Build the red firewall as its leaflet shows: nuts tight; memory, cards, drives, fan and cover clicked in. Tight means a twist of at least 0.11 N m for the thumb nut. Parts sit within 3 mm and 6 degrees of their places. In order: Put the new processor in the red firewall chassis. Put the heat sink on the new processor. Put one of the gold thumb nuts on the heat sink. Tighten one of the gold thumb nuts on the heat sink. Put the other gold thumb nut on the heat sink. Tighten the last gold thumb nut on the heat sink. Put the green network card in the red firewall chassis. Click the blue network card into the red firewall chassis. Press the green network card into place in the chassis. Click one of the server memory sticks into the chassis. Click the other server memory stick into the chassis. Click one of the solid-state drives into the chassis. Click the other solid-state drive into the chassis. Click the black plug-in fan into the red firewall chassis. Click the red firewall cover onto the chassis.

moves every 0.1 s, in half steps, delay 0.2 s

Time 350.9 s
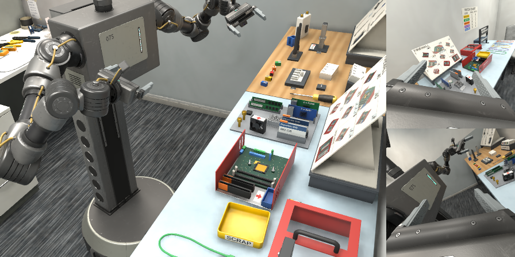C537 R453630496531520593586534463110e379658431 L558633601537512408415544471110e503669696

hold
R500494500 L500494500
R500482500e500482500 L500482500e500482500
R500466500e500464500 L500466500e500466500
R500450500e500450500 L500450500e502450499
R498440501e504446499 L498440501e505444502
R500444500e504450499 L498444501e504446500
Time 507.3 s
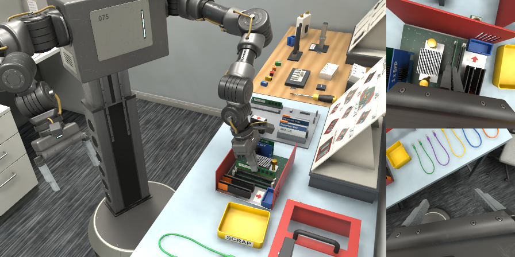C537 R422663420535588469433500426110e339597432 L546706470530594483453500412002e548609528

L498520501
L500526500
L500526500
L502528499
L504532499
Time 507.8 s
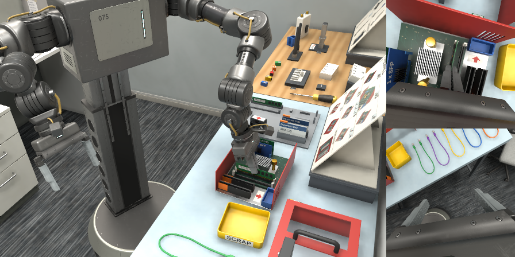C537 R422663420535588469433500426110e339597432 L546709470531594483453500412002e548611527

L504534499
L504540499
hold
hold
hold
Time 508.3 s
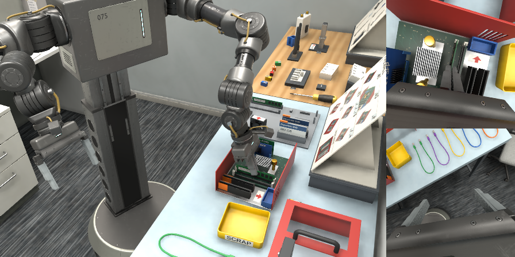C537 R421662421535588468433500426110e339597432 L546710470531594483453500412002e547612527

L503528500
L501518502
L500506503
L500496503
L500494503
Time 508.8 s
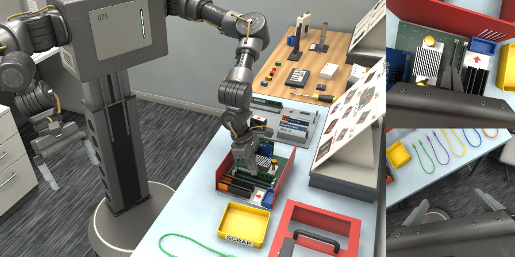C537 R421663420535588469433500426110e339597432 L546710470531593483453500412002e547612527

hold
hold
L498494501
hold
L497494502501498502511
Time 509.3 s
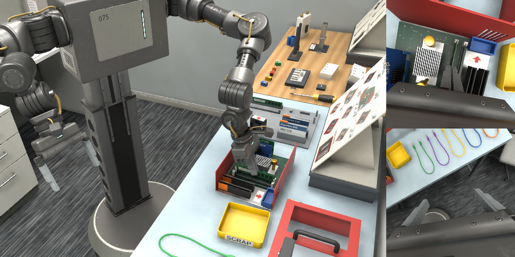C537 R422663420535588469433500426110e339597432 L546710470531594483452500412002e548612527

hold
hold
hold
L501488502
L503464500
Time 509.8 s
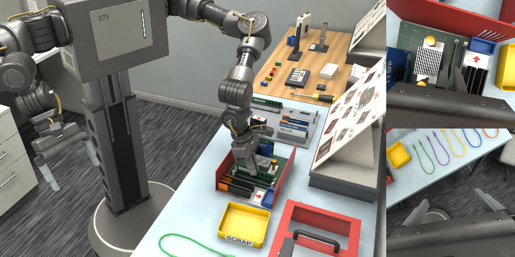C537 R422662420535588469433500426110e339597432 L546709470530594484453500412013e548611527

L503436508
L505416524
L512416551499500498500
L521434581e552440561
L529456602e558458574
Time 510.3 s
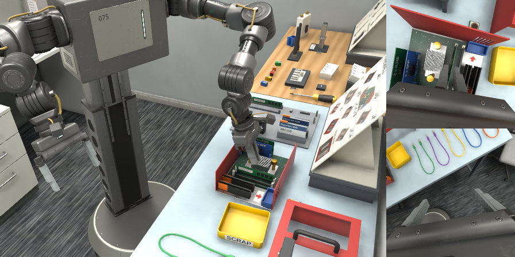C537 R422663420535588469433500426110e339597432 L547697473530594484453500412013e551604530

L531472611e558466584
L532480613500498497500e555480586
L530488614e550484590
L529490615
L529494615499500498500
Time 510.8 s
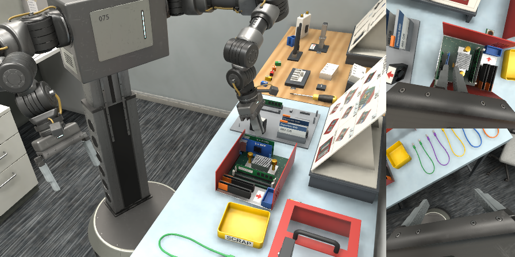C537 R422663420535588469433500426110e339597432 L553687497532593483453500412013e564594547

L530496614
L532502615500498497500
L532504615500498497500
L530506614500498497500
L529506615e518514630
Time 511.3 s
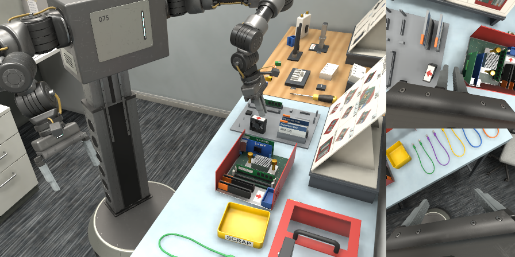C537 R422662420535588469433500426110e339597432 L561686524534592482454500411013e574593572

L529510615499498498500e510516636
L530514614498498497500e496518648
L530518614e488528657
L529520612
L528526610500500497500
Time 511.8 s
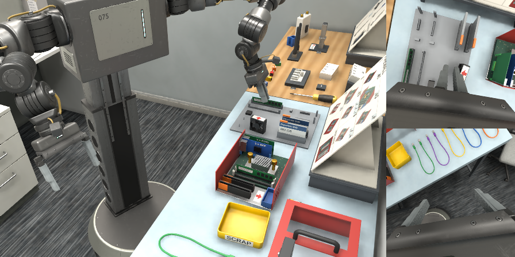C537 R422663420535588469433500426110e339596432 L568689551536592481455499411013e577597603

L529534608
L526544604499500498500
L523550590499500498500
L517554564499500498500
L510544535499500498500
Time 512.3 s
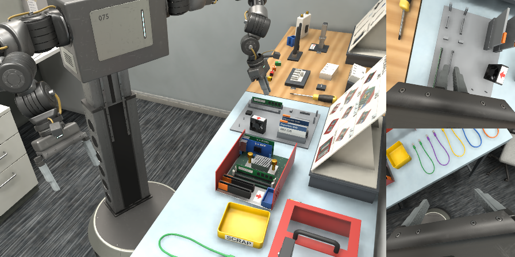C537 R422663420535588469433500426110e339597432 L575697577537591481455500411013e566605641

L505526514
hold
hold
hold
L500514500
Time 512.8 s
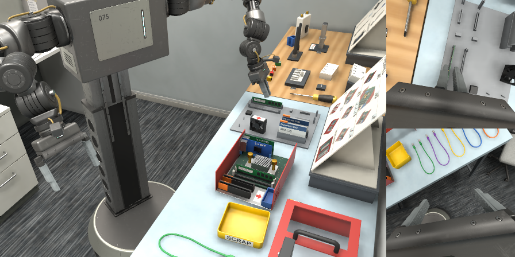C537 R422663420535588469433500426110e339597432 L577704584538591481455500410013e560607651

L500528497
L500534497
L502530499
L500526500
L498522501
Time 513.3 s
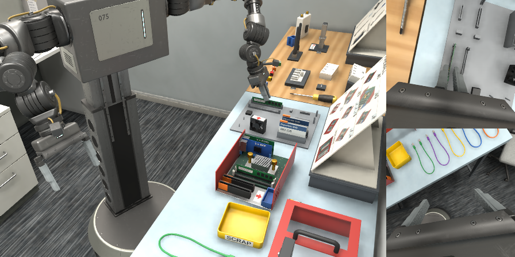C537 R422663420535588469433500426110e339597432 L577708583538591481455500410013e562607649

L498512501
hold
hold
L500500500500500500487
hold
L500500500
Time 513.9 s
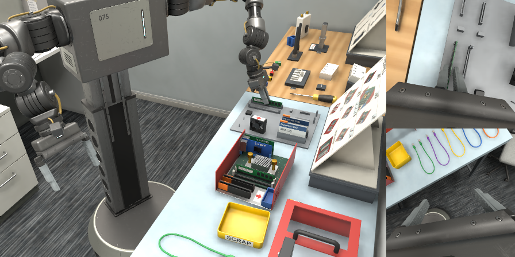C537 R422663420535588469433500426110e339597432 L577712584538591481455500410013e563608647

hold
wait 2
L500482500
L499462496
L494436482
L489422461
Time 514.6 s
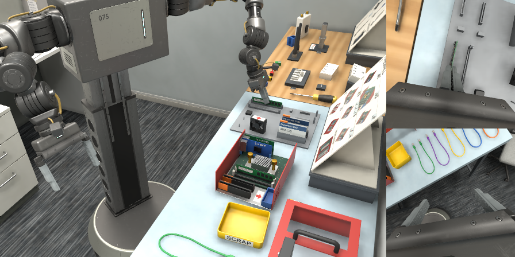C537 R422663420535588469433500426110e339597432 L577711584538591481455500410002e563608647

L482422434
L477434410
L473448394
L471456385
L469466382502502499500
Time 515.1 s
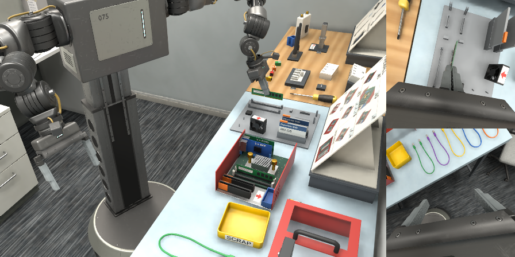C537 R422662420535588469433500426110e339597432 L573695573538591480455499411002e567605639

L468472380e532460312
L465480380e512448311
L466484381e494442324
L466488381
L468490380
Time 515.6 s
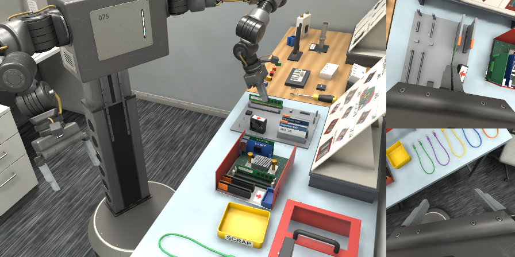C537 R422662420535588469433500426110e339596432 L566687545538590481454500411002e578597596

L466494379500502500500
L465500380
L466504381498502501500
L466508379e452506396
L468510380e448510402
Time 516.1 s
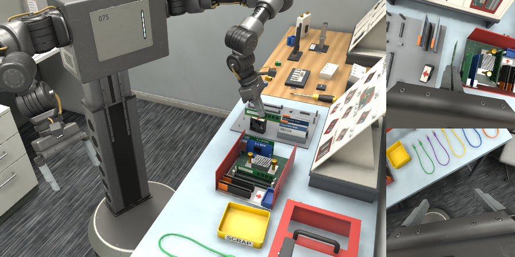C537 R422663420535588469433500426110e339597432 L558685516538591481454501411002e571592562

L466514381e445514407
L466522381e441524412
L468530385500502500500e437530417
L470542391e434538422
L472554400
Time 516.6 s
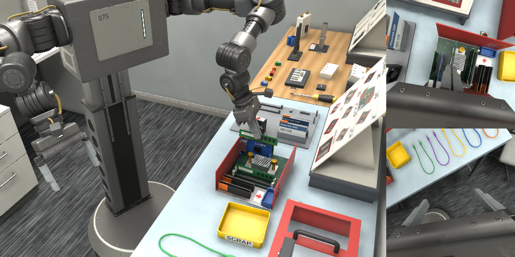C537 R422663420535588469433500426110e339597432 L550689487537591481454500411002e558595539

L479562424
L488560452e467558472
L496540481497502500500
L502518496
hold
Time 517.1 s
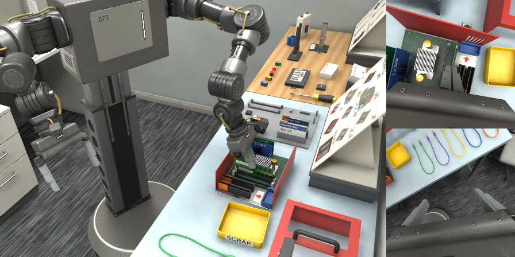C537 R422663420535588469433500426110e339597432 L544701466537591481453501412002e544606524

hold
hold
L500506500
L503514500
L501518502
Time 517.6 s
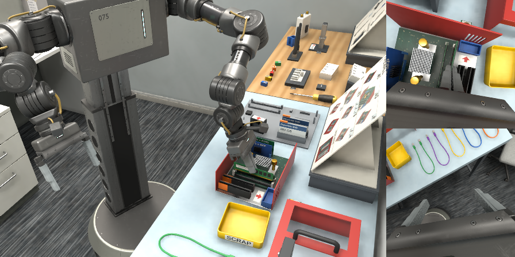C537 R422663420535588469433500426110e339597432 L544703465537591480453500412002e544609524

L501514502
hold
L500504500
hold
hold
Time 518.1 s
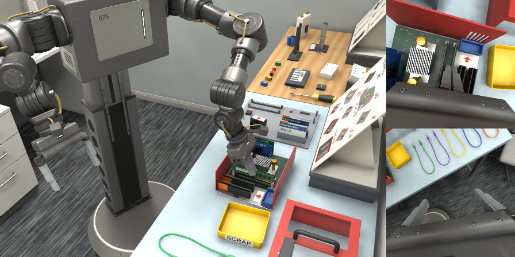C537 R422663420535588469433500426110e339597432 L544706465537591480453500412002e544611524

hold
L500510500
L500520500
L500528500
L503532500
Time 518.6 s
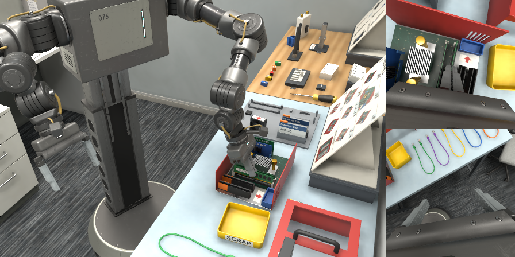C537 R422663420535588469433500426110e339597432 L544707465537591480453500412002e544611524

L504530499
L506534498
L506540498
L508544497
L509540499
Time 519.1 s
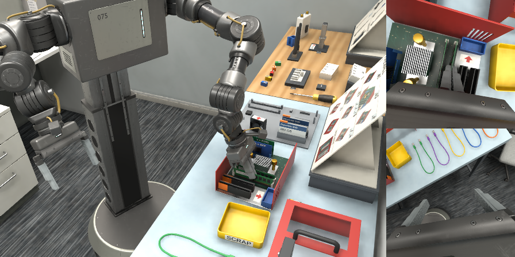C537 R421662421535588468433500426110e339597432 L544710465538590479453499412002e543614523

hold
hold
hold
L506528498
L503518500
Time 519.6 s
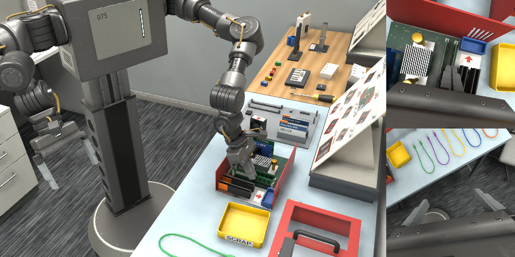C537 R421662421535588468433500426110e339597432 L544710465538590479453499412002e542614523

L501506502
L500498503
L500496503
hold
hold
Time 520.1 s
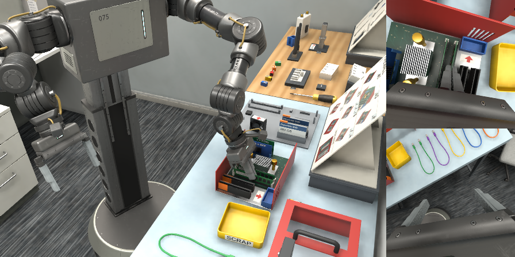C537 R422663420535588469433500426110e339597432 L544710465538590479453500412002e543614524

hold
hold
L498494501501500502511
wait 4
L500494503
hold
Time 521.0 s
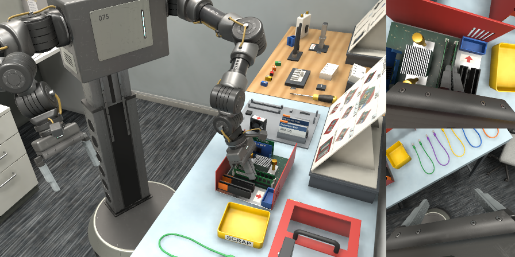C537 R422663420535588469433500426110e339596432 L544710465538590479453500412002e543614524

hold
L500490500
L501466502
L507436510
L518414524
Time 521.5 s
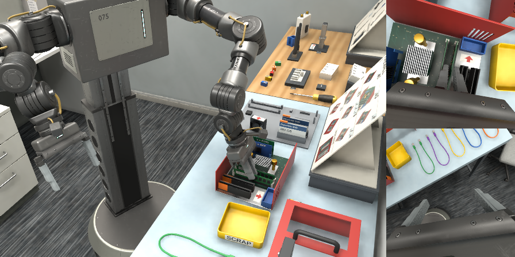C537 R422663420535588469433500426110e339597432 L544709465537591480453500412013e543613524

L533410543499498498500e544428537
L548422559
L559438571500498497504
L566454581
L569466586
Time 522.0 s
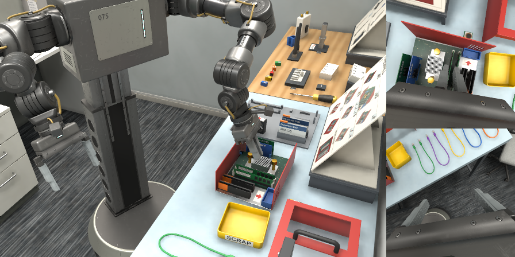C537 R422662420535588469433500426110e339596432 L549691472538590479453499412013e552599531

L571476587500498500500
L572486586499498498500
L575494589
L573502590499498498500e544496602
L573508590
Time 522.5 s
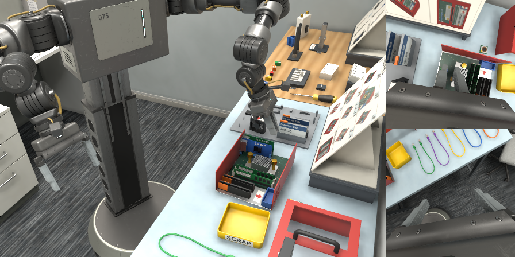C537 R422663420535588469433500426110e339596432 L566683492539590479454500411017e566593552

L569516588
L571524587500498497500
L561534577
L547542558
L527536534
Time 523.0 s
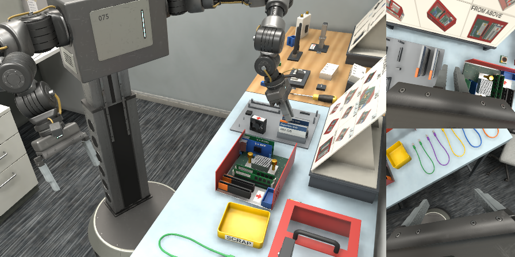C537 R422663420535588469433500426110e339597432 L583685513541589479455500411017e575594577

L512522513
hold
hold
hold
L498514501
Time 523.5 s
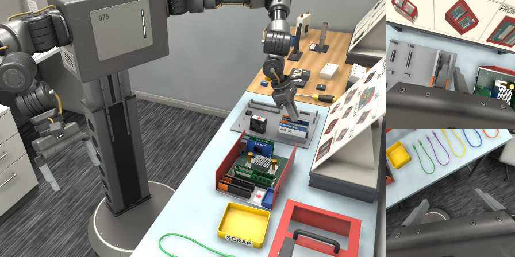C537 R422663420535588469433500426110e339597432 L590692521541589480455500410017e577599586

L498530501
L498536501e499516491
L500532500e500514493
L500528500e501514494
L498528501e502516496
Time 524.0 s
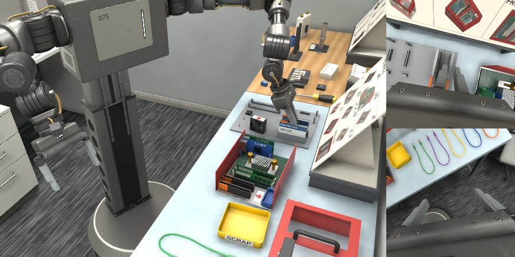C537 R422663420535588469433500426110e339597432 L590696521542589480456500410017e577601585

L500524500
L500522500
L500516500
hold
hold
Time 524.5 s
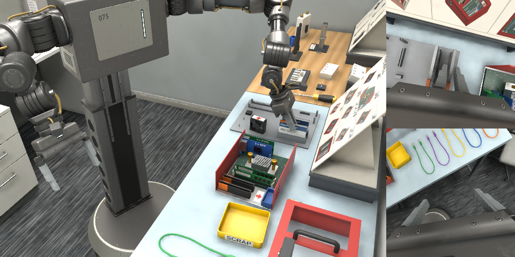C537 R422663420535588469433500426110e339597432 L590703521542589480456500410017e577605584

L498498501500500500483
hold
hold
hold
hold
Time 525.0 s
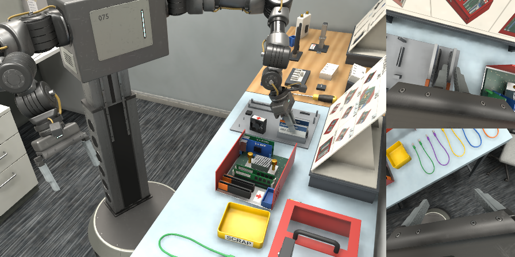C537 R422663420535588469433500426110e339597432 L589703521542589480455500410016e577605584

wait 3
L500484500
L500466500
L499450498
L493446493
L474444472
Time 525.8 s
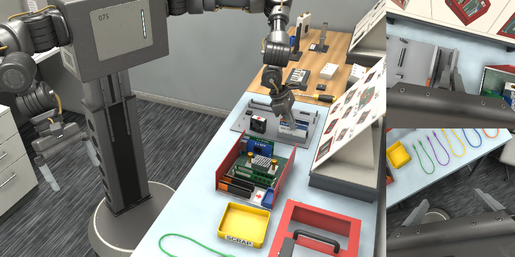C537 R422663420535588469433500426110e339597432 L589701521541589480455500410006e577604584

L454442447e488460439
L436450428e480460411
L426462418
L421472414500502500500
L421476411
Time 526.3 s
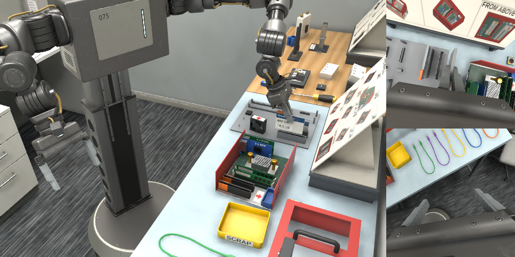C537 R422662420535588469433500426110e339596432 L582688513541589479455500411006e575596575

L422482413
L419488413e441480387
L419492413500502500500e431470392
L419494413e430482400
L419500413e429500408
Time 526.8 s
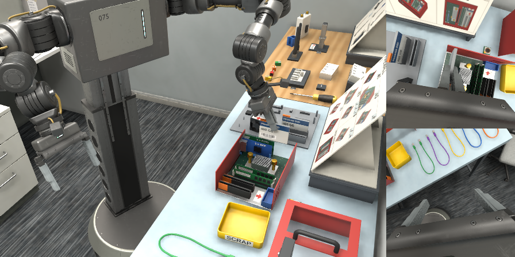C537 R422662420535588469433500426110e339596432 L563683492541589479455500411006e565592550

L421504414500502500500e425508414
L422512416
L423518415
L423528415
L429540423
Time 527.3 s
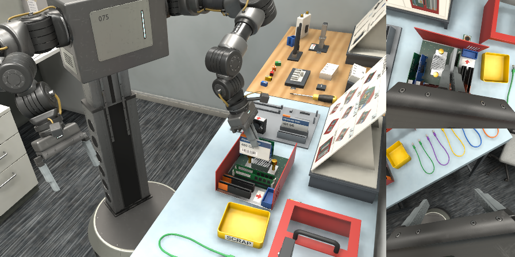C537 R422663420535588469433500426110e339597432 L544683471541589479453500412006e547591527

L446550443498502501500
L467552465
L487538485
hold
hold
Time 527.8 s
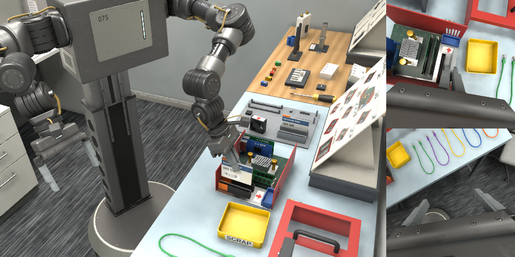C537 R422663420535588469433500426110e339597432 L529693455540589479453500412006e530601514

hold
hold
L500506500
L500512500
L500516500
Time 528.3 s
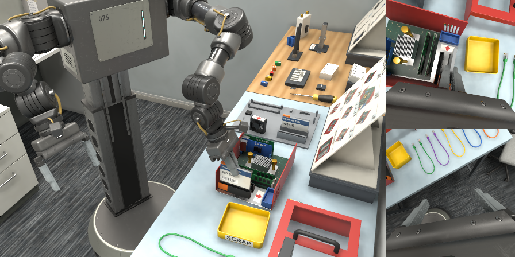C537 R422663420535588469433500426110e339597432 L529695454540589478453500412006e529603513

L500514500499500498500
hold
hold
hold
hold
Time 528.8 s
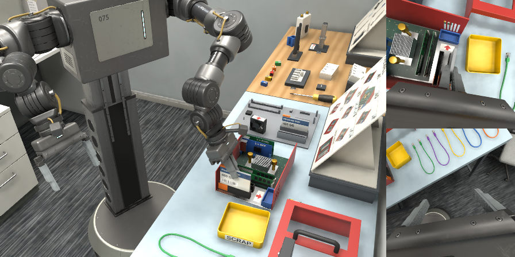C537 R422663420535588469433500426110e339597432 L529698454541589478453500412006e529605513

hold
hold
L501500502
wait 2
L501512502
L501524502
L503532500
L504530499
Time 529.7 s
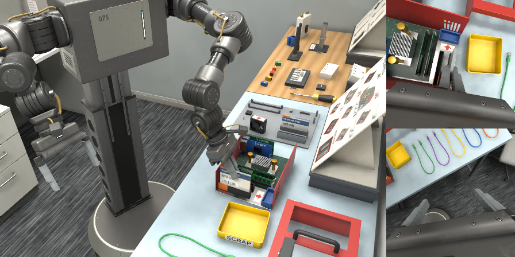C537 R422663420535588469433500426110e339597432 L529699454541589477452499412006e529605513

L504526499
L506524498
L509530499
L510538497
hold
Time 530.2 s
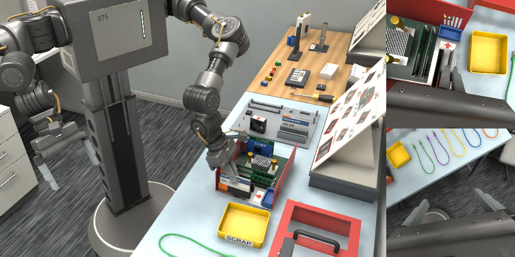C537 R421662421535588468433500426110e339597432 L529703454541589478452500412006e528610513

L510540497
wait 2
L509528499
L506516501
L503506500e500492500
L501496502
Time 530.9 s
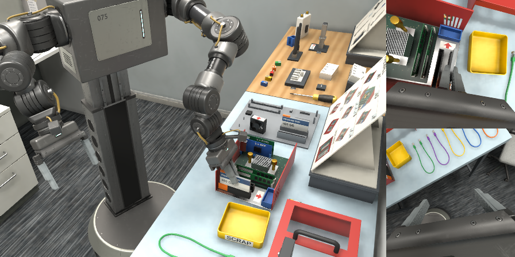C537 R421662421535588468433500426110e339597432 L529703454541589477453499412006e528610513

L501494502
hold
hold
L501494502500500500510
L501494502500500500509
hold
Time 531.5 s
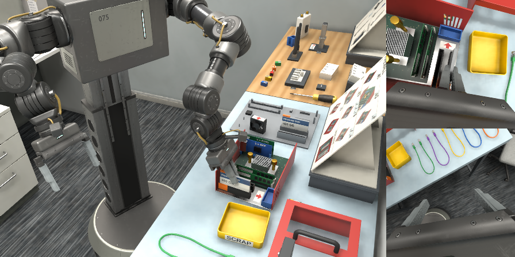C537 R422663420535588469433500426110e339597432 L529703454541589478452500412006e528609513

hold
L500488500
L500466500
L502434503
L506410508
